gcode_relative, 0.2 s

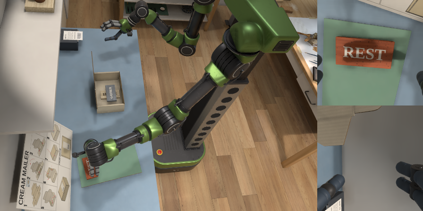R 547 -243 271, 93 32 -21, 20 6 98, 69, tips 0 -44 146, 12 43 147, -12 43 147. L 641 399 83, 7 3 -100, 21 -98 -1, 126, tips 0 73 145, 12 -72 147, -12 -72 147. Base. Camera 587 846 1313, -21 -50 -84, -98 14 17

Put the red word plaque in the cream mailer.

T1 G91 G1 X0.2 Y0.3 Z0.0 A0.0 B0.0 C0.0 S69.9
T2 G91 G1 X2.3 Y3.5 Z-8.3 A-0.5 B0.8 C0.2 S126.1
